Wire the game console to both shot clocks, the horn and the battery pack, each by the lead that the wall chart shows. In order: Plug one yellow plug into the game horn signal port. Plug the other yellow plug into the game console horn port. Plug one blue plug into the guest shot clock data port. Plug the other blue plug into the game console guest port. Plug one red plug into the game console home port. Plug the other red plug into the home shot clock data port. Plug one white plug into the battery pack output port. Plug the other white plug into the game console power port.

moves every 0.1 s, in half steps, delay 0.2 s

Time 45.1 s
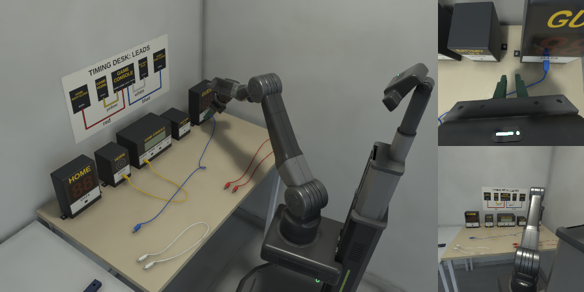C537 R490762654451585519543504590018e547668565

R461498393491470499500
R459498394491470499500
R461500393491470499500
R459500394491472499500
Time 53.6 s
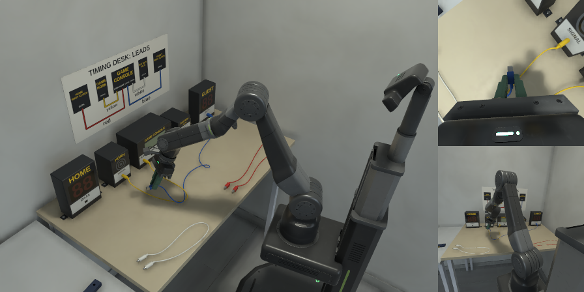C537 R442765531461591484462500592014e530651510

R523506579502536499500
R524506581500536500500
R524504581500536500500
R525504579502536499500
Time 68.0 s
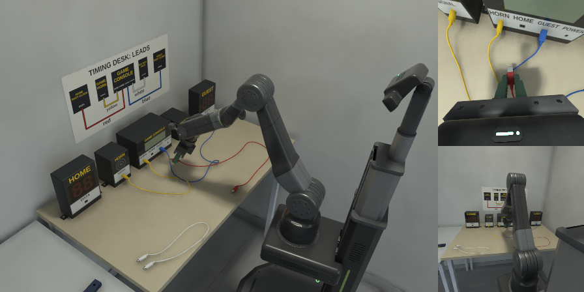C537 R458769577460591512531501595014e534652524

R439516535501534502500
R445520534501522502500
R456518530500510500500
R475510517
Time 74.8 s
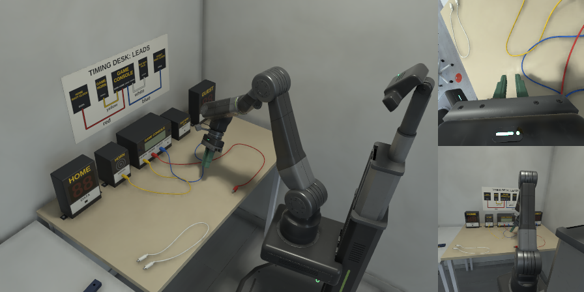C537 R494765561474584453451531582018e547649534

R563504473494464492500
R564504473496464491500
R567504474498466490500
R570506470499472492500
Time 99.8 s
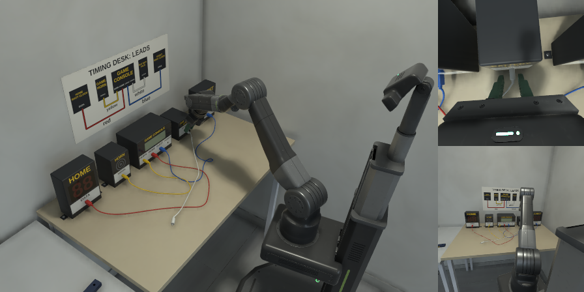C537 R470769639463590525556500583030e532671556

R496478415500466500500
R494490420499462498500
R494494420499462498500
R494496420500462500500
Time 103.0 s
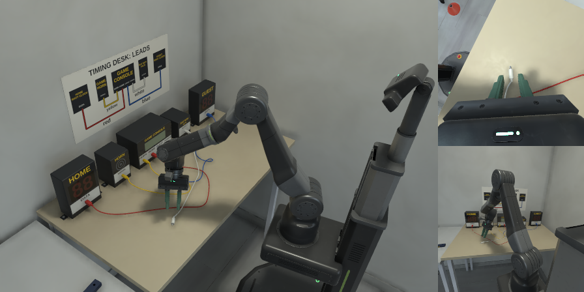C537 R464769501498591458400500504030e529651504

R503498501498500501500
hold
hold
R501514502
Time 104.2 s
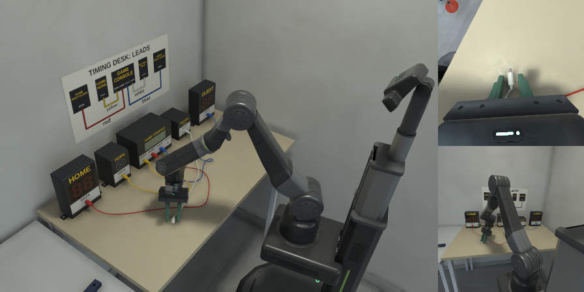C537 R464783500499591458400500504030e520657504

R500498500500500500470
hold
hold
hold
hold
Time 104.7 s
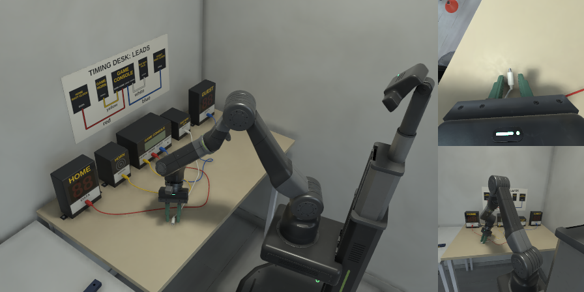C537 R464783500499591458400500504030e520657504

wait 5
R503500501
hold
hold
R503494503
R503468507
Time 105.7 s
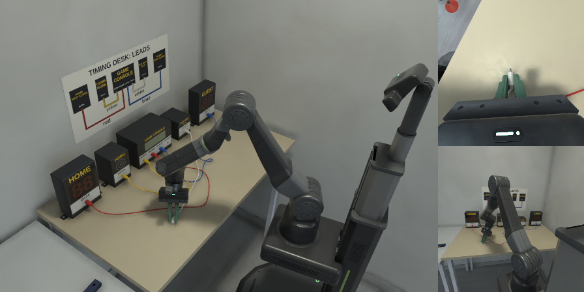C537 R464784500499591458400500504012e520657504

R502440514500506500500
R500430526500518500500
R501432539500530500500
R501448548500536500500
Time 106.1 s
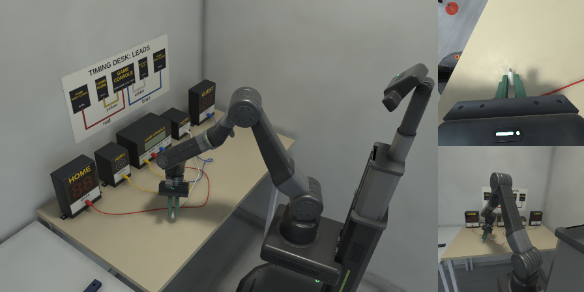C537 R464775502497591458400500507012e524654504

R501464554500536500500
R501478558500536500500
R503486562500536500500
R501494563500538500500
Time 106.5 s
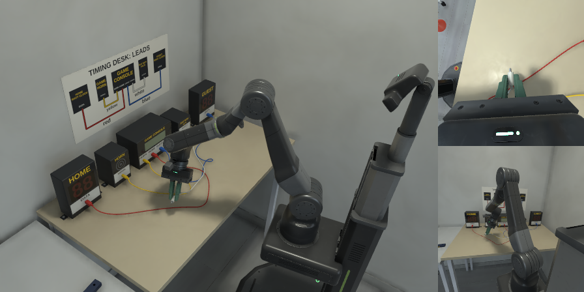C537 R463765513486591460406500533012e534648508

R501500565502538499500
R503502564502536499500
R503502564501536502500
R501504565501536502500
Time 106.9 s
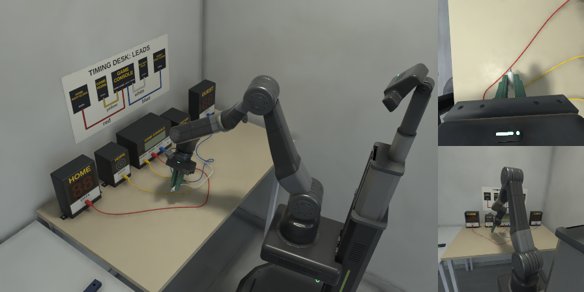C537 R463764528476591466419501559012e537647512

R501504565500536500500
R501504565502538499500
R503504564502538499500
R503502564500536500500
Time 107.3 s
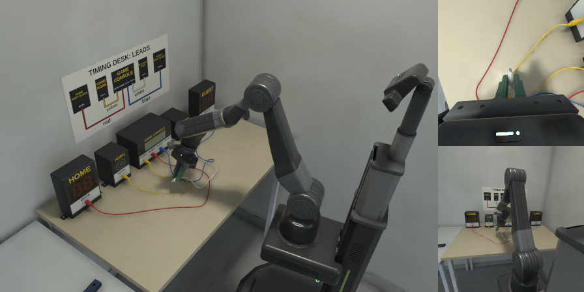C537 R463765540468590472436501576012e538648517

R502502566501536502500
R504504566503536501500
R505504563502538499500
R503504564500538500500
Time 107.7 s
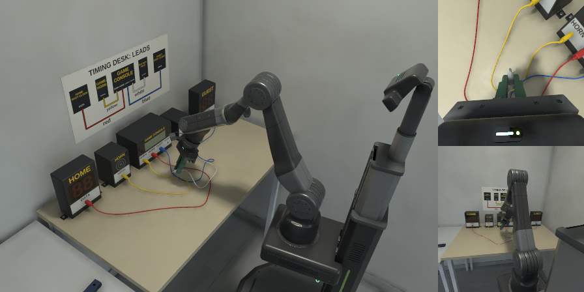C537 R463766555461591483460500591012e539648521

R504504566500536500500
R504504566500536500500
R504502566502536499500
R504504566503538501500
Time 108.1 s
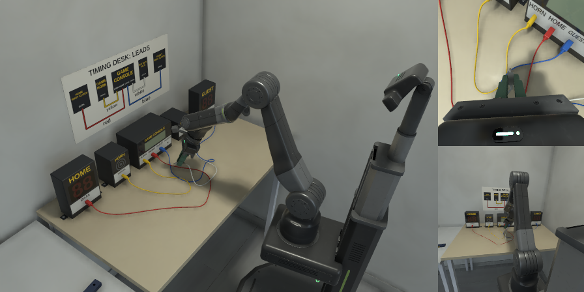C537 R464767571458591495490501600012e538650526

R506504565501538502500
R503504564500536500500
R499504564502536499500
R497506564502538499500
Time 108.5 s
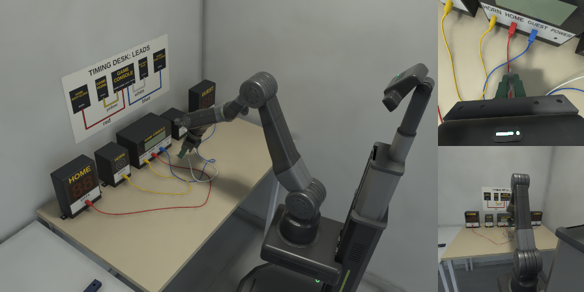C537 R465768586458591507519501598012e536652530

R493508564500538500500
R481514567501536502500
R470520567503532501500
R464522554502520499500
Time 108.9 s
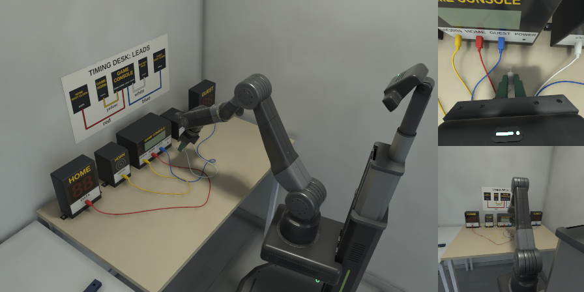C537 R463771601463591519545501589012e533657535

R464518537
R476508519501502502500
hold
R501498497
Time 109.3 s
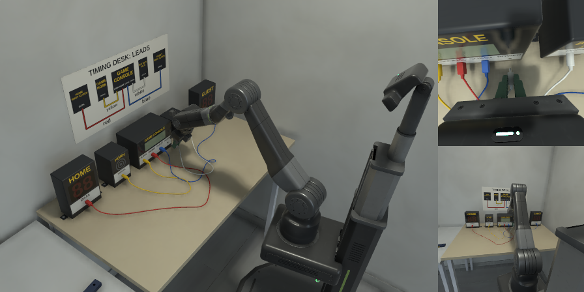C537 R455775611465591524556500583012e525665541

hold
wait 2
R501496497
hold
hold
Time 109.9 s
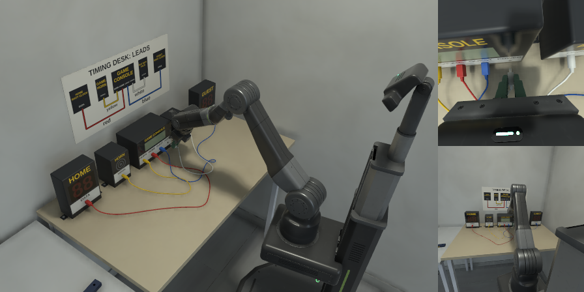C537 R455775612465591524556500583012e524666542

R499498498
hold
R501498497
hold
R500498500
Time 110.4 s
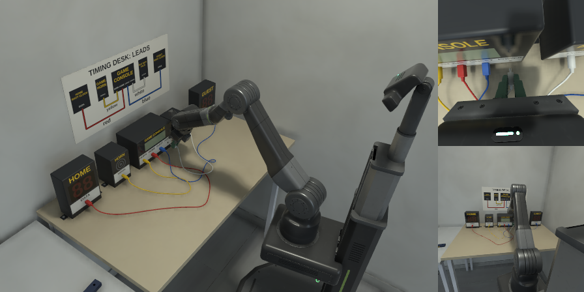C537 R455775611465591524556500583012e524666542

R495498504
R494500507501500502500
R494500507503500503500
R492498508
R492498506
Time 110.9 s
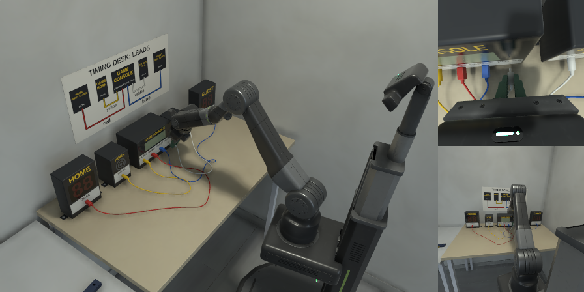C537 R453775613464590524556500583012e524667542

R492498506
R491498504
R493498503
R492498506
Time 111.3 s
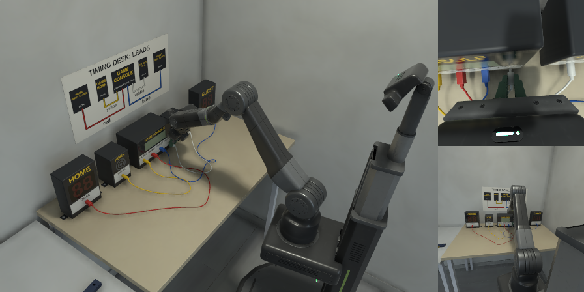C537 R451775614464590525556500583012e523668543

R490498507
R486498508
R484498509
R483498512
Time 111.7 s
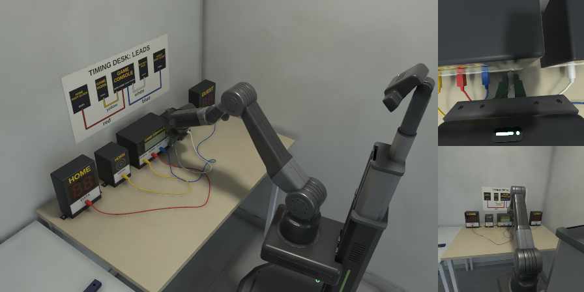C537 R450775615465590524556500583012e522669543

R488498507
R488498507
hold
hold
R496498502
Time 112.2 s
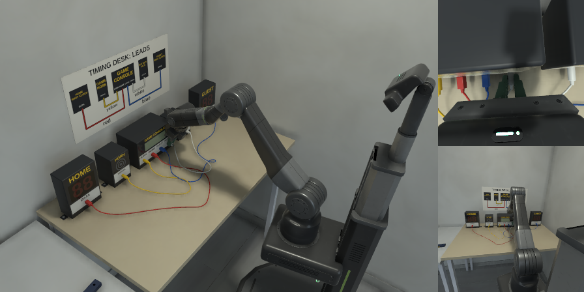C537 R449775616465591524556500583012e521671544

R503498497
hold
R503498497
R503498497
hold
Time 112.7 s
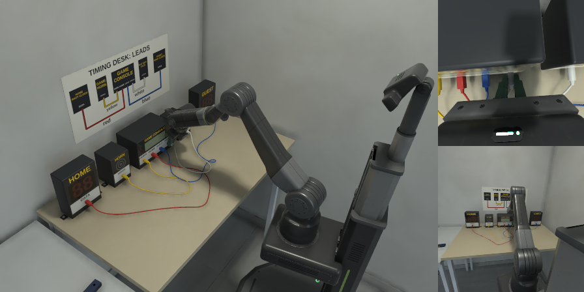C537 R449775616464590525556500583012e521670544

R503498497500500500514
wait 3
R503498497
hold
hold
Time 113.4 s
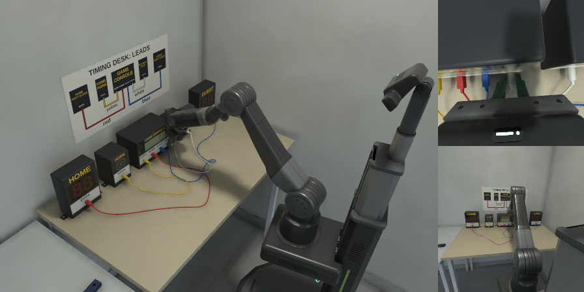C537 R450775615464590525556500583026e522669543

hold
R508474494
R517448488500500500534
R530430479
R539428470
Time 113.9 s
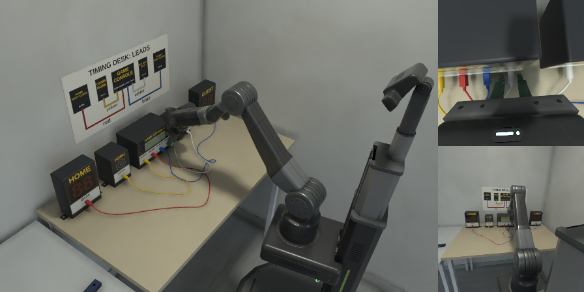C537 R451772615464590525556500583026e523668543

R550430464
R557436460
R561444459
R562450456
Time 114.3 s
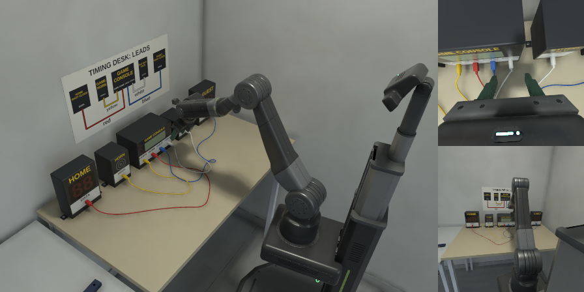C537 R458758609463590525556500583060e533657536

R555458461
R545466468
R525482483
R508494494
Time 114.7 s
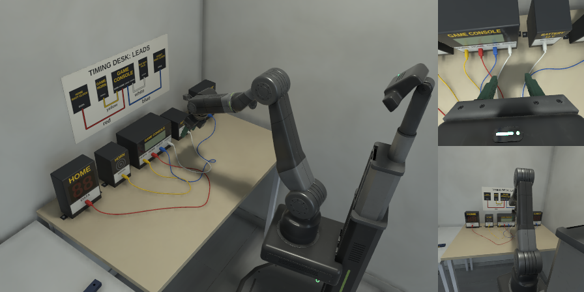C537 R472747600463590525556500583060e545647526

hold
hold
hold
hold
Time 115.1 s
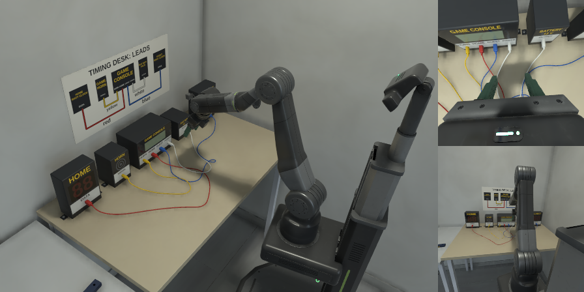C537 R474745599464590525556500583060e548645524

hold
hold
hold
hold
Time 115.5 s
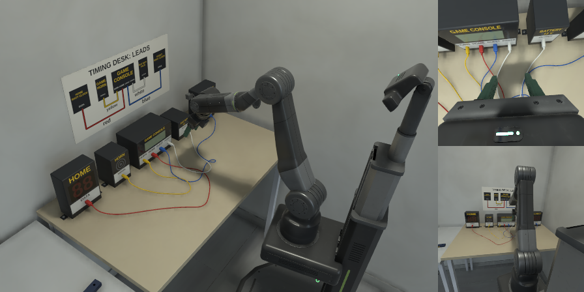C537 R474745599464590525556500583060e548645524

hold
hold
hold
hold
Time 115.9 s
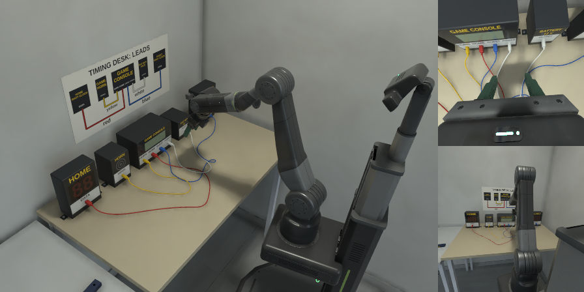C537 R474745599464590525556500583060e548645524

done
